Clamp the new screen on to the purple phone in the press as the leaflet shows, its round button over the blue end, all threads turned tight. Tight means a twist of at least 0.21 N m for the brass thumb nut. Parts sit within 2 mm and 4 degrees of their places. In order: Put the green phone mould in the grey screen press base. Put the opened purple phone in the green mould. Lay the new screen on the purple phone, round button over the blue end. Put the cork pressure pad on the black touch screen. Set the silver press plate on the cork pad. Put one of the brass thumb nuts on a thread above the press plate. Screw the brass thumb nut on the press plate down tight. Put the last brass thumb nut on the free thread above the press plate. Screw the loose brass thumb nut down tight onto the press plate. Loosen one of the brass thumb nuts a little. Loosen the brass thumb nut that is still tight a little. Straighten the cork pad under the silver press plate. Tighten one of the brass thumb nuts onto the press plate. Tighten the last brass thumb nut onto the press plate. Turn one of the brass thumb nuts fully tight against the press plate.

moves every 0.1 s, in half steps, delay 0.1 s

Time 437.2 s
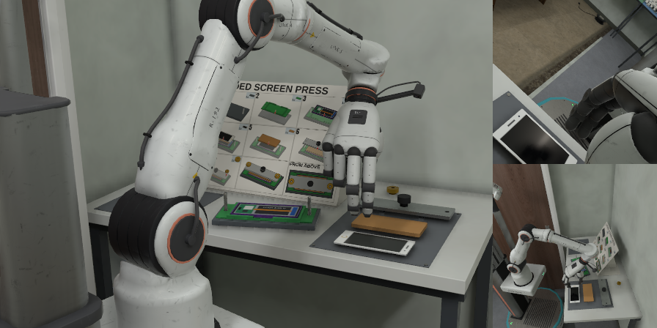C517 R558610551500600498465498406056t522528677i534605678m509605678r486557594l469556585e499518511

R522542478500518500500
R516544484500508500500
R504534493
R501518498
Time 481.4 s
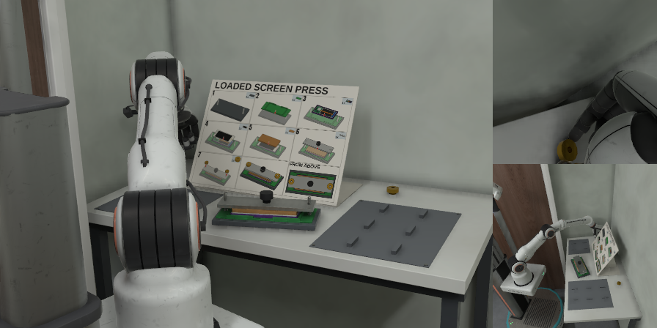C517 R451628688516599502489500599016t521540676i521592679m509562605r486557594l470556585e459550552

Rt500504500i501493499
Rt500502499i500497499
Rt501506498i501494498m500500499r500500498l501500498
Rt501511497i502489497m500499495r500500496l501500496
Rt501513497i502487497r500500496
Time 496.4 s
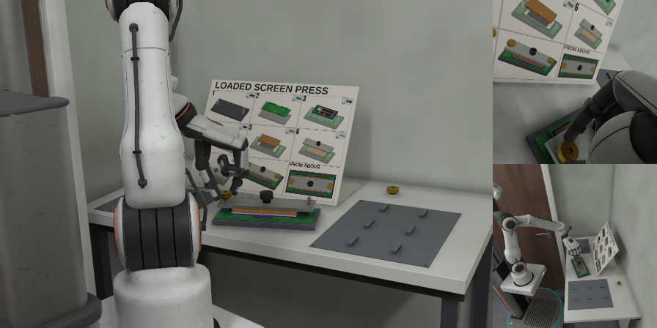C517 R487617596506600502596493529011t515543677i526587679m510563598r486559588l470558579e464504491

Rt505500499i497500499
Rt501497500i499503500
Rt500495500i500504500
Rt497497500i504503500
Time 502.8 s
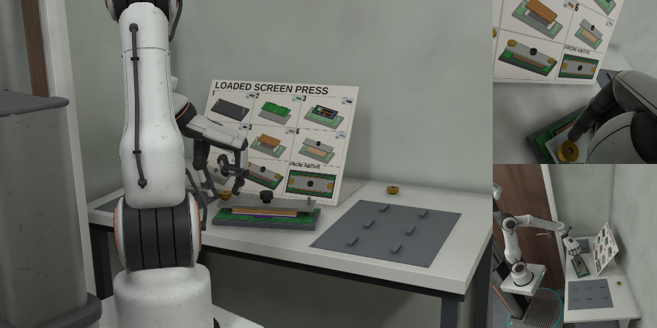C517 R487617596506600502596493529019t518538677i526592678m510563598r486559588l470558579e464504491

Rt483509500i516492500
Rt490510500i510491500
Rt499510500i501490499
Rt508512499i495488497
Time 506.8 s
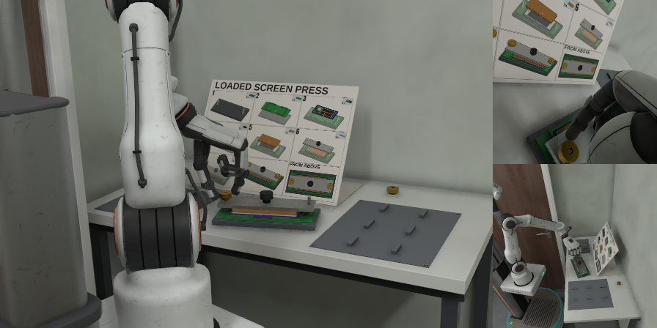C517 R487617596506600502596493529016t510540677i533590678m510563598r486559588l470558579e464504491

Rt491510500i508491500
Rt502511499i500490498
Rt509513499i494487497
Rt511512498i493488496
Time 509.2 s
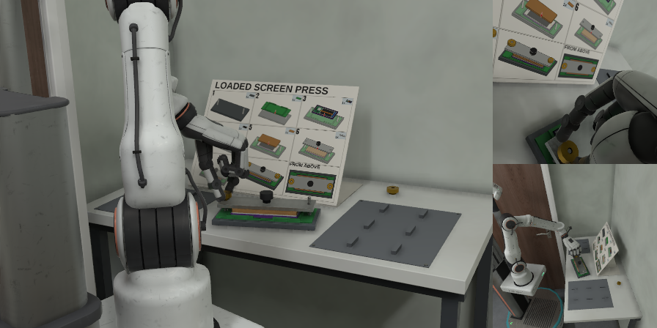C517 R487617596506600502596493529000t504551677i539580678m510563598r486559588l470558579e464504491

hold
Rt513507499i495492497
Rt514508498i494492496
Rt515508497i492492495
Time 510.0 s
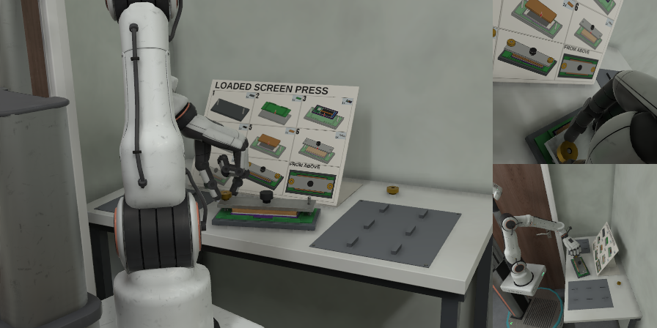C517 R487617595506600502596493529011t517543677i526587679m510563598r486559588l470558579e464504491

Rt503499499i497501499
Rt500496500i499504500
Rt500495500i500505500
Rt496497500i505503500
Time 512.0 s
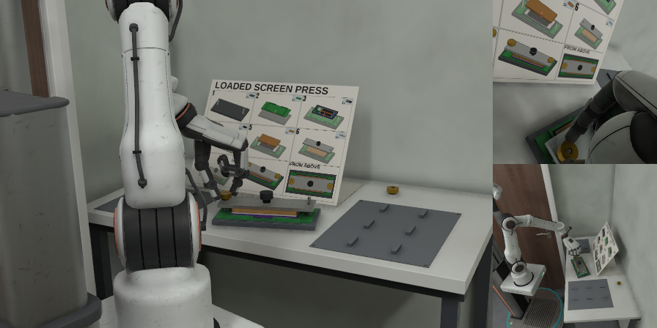C517 R487617596506600502596493529011t518543677i523587678m510563598r486559588l470558579e464504491

Rt503497500i499503500
Rt502495500i500505500
Rt498497500i502504500
Rt491500500i508501500
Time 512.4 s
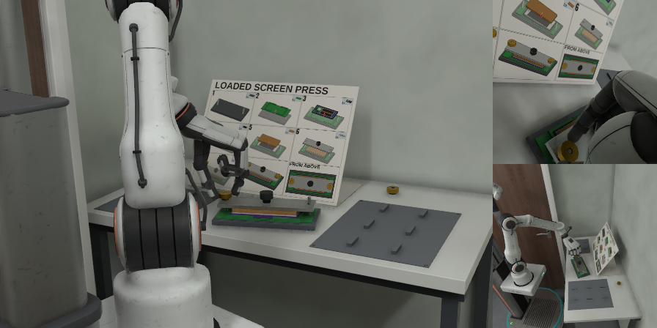C517 R487617596506600502596493529018t521538677i523591678m510563598r486559588l470558579e464504491

Rt484505500i514496500
Rt483509500i516492500
Rt489509499i510491499
Rt500510499i502490498
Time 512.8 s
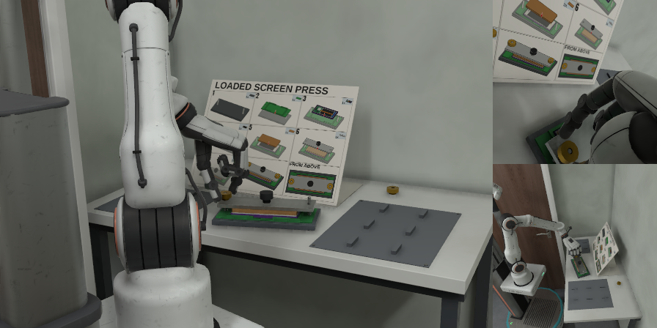C517 R487617596506600502596493529007t502546677i541584678m510563598r486559588l470558579e464504491

Rt508512499i495488497
Rt511513499i493487497
Rt511508500i494491498
Rt512507499i495492497
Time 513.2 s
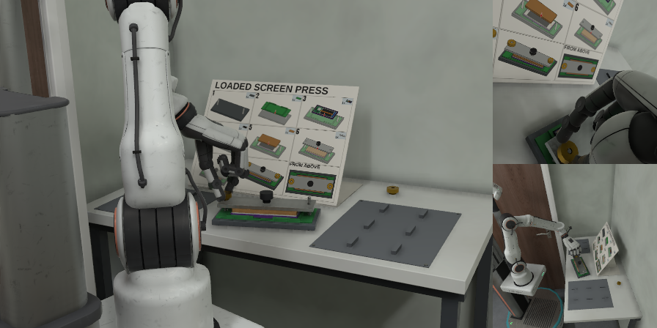C517 R487617596506600502596493529000t504551677i538579678m510563598r486559588l470558579e464504491

Rt512507498i494492496
Rt514508498i494492496
Rt514508497i492492496
Rt515510497i492491496
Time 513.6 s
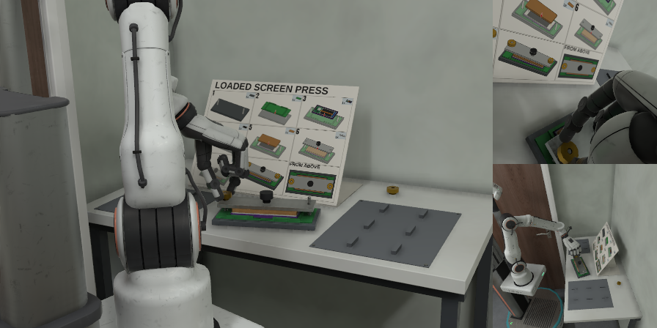C517 R487617596506600502595493529007t509546677i533584678m510563598r486559589l470558579e464504491

Rt515511497i493490496
Rt514513497i495488496
hold
Rt504499499i497501499
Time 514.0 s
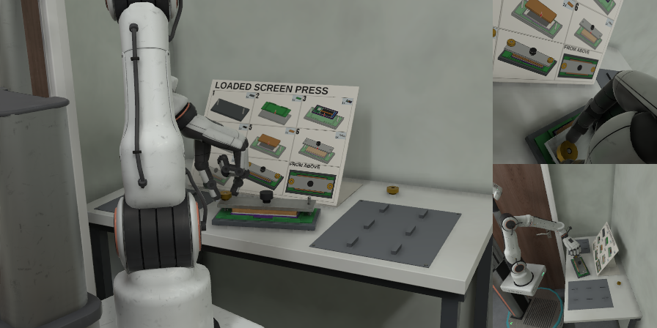C517 R487617595506600502596493529012t520543677i523587679m510563598r486559588l470558579e464504491

Rt501496499i499504499
Ri501504500
Rt494498500i506502500
Rt487502500i513498500
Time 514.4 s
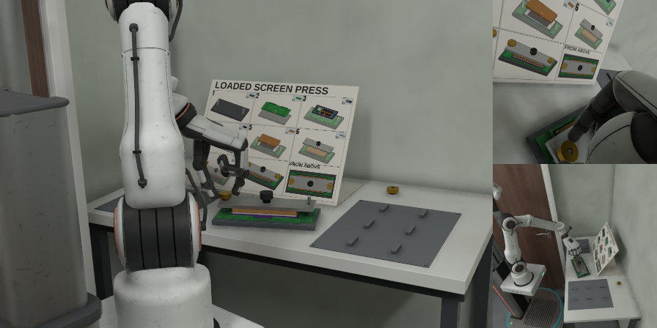C517 R487617596506600502596493529018t520539677i524591678m510563598r486559588l470558579e464504491

Rt482507500i516493500
Rt485509500i513492500
Rt495510500i505491500
Rt505512499i497489498
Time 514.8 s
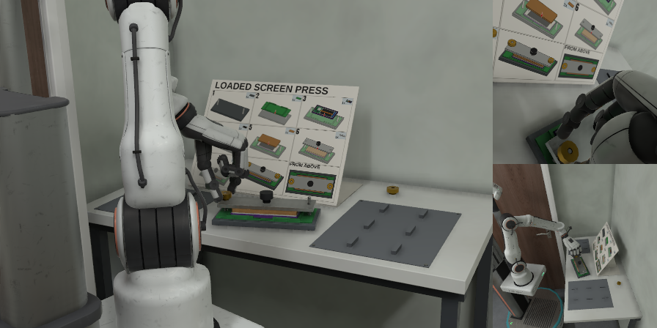C517 R487617596506600502596493529005t501547677i541583678m510563598r486559588l470558579e464504491

Rt511513498i493486496
Rt512508500i494491497
Rt512507500
Rt512507499i494492497
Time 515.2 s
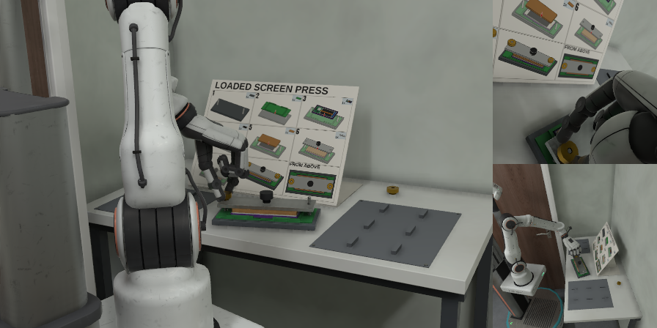C517 R487617596506600502595493529001t506549677i538580678m510563598r486559589l470558579e464504491

Rt512508498i493492496
Rt513508497i493492496
Rt514509497i493491496
Rt514511497i494490496
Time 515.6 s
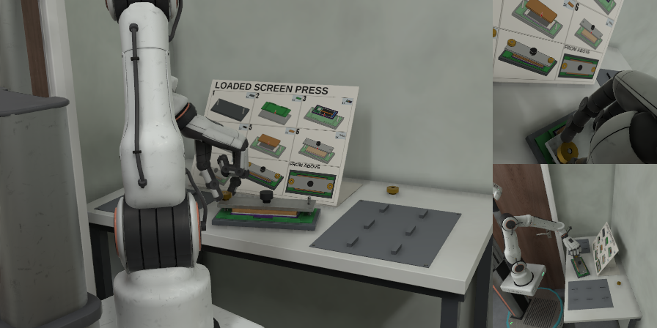C517 R487617596506600502596493529007t511546677i532584678m510563598r486559589l470558579e464504491

Rt513512497i494489496
Rt511513496i495488496
Rt505499499i496501499
Rt502497500i498504500
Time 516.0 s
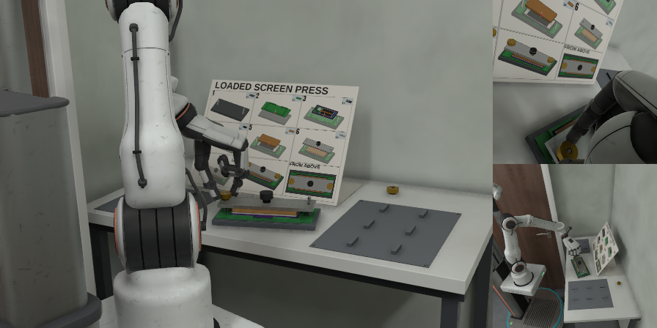C517 R487617596506600502596493529012t520542677i522587678m510563598r486559589l470558579e464504491

Rt501495500i500505500
Rt497497500i504503500
Rt490500500i511500500
Rt484506500i516495500
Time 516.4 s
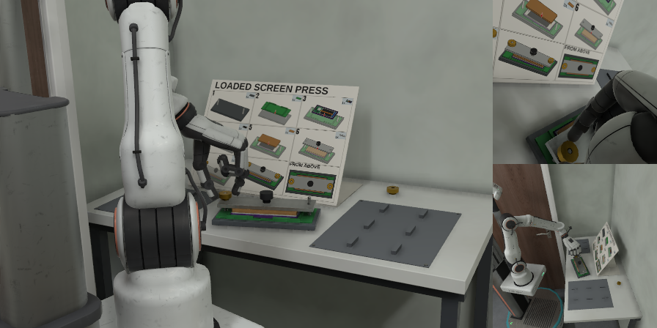C517 R487617596506600502596493529018t519538677i525591678m510563598r486559589l470558579e464504491

Rt484509500i515492500
Rt491510499i508491499
Rt501511499i499490498
Rt509512499i494487497
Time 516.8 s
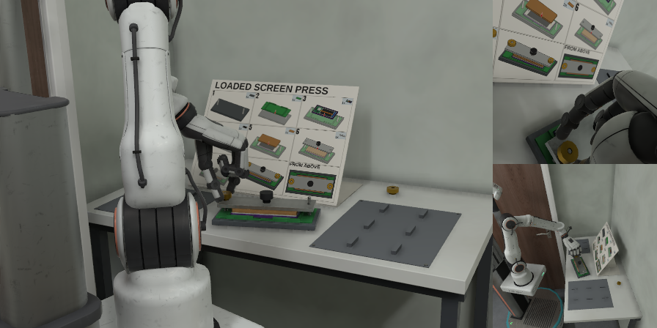C517 R487617596506600502596493529001t503550676i541580677m510563598r486559589l470558579e464504491

Rt510512499i493488497
Rt511508500i494491498
Rt512507499i495492497
Rt513507498i494492496
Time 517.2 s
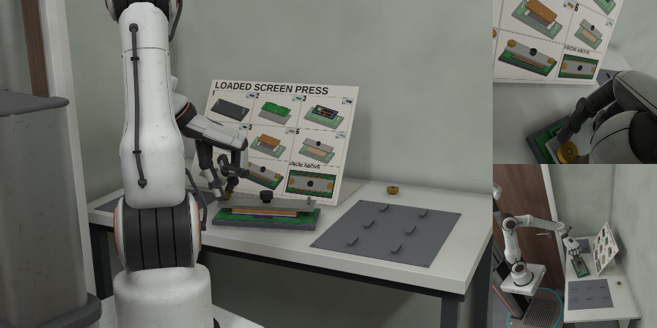C517 R487617596506600502596493529001t505550677i537580679m510563598r486559588l470558579e464504491

Rt514508498i493492496
Rt514509497i492492495
Rt515510497i493491496
Rt515512497i494489496
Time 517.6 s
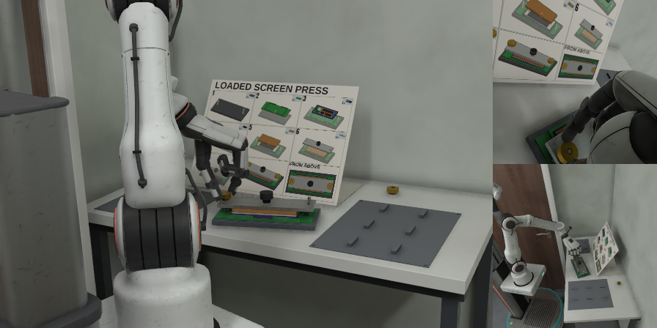C517 R487617596506600502595493529008t511545677i530585678m510563598r486559589l470558579e464504491

Rt513513496i495488496
Rt511514496
Rt504498499i498502499
Rt501496500i499504500
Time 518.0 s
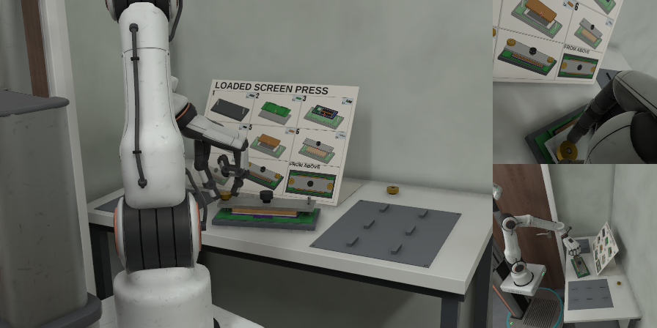C517 R487617595506600502596493529013t521542677i522588678m510563598r486559589l470558579e464504491

Rt499496500i501504500
Rt493499500i507501500
Rt486503500i514497500
Rt483508500i517493500
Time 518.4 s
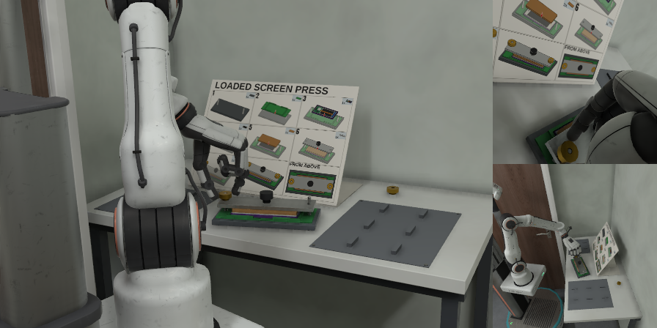C517 R487617596506600502596493529018t516539677i527591678m510563598r486559589l470558579e464504491

Rt488510500i512491500
Rt497510500i503491499
Rt506512499i495488497
Rt510513498i492487496
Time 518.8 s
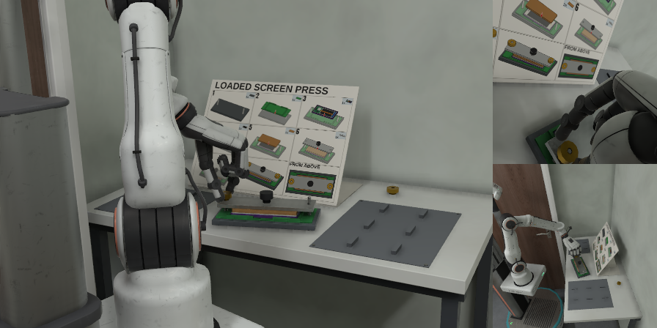C517 R487617596506600502596493529000t503550677i539579678m510563598r486559589l470558579e464504491

Rt512508499i495491497
Ri495492497
Rt512507499i494492497
Rt512508498i493492496
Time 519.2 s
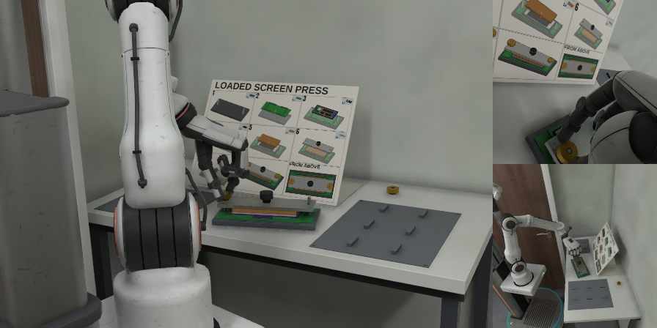C517 R487617596506600502596493529003t506549677i537581678m510563598r486559589l470558579e464504491

Rt513509497i493491496
Rt513510497i493491496
Rt513511496i493490496
Rt512513496i494489496
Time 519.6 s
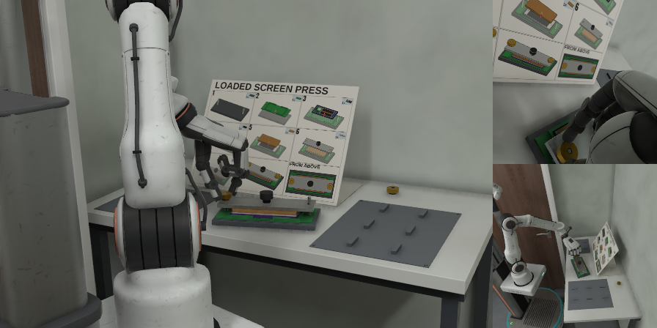C517 R487617596506600502596493529009t514544677i529585678m510563598r486559589l470558579e464504491

Rt511514496
Rt504499500i498502500
Rt502496500i499505500
Rt501495500i500505500
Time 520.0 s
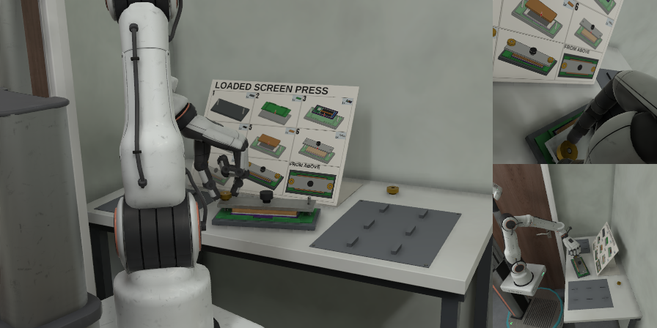C517 R487617596506600502595493529014t521541677i522589678m510563598r486559589l470558579e464504491

Rt496497500i505503500
Rt488501500i512499500
Rt483507500i516494500
Rt484510500i514491500
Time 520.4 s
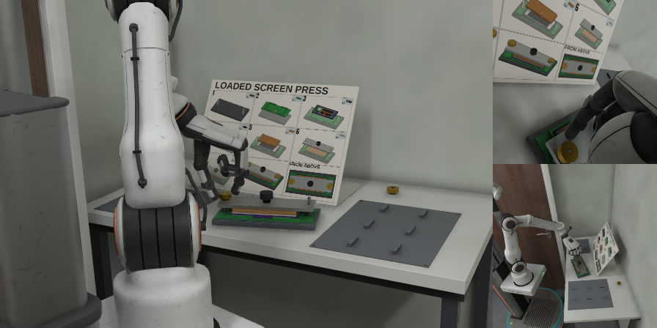C517 R487617596506600502596493529015t509541677i534589678m510563598r486559589l470558579e464504491

Rt493510499i506491499
Rt503511499i498489498
Rt510513499i493487497
Rt512508500
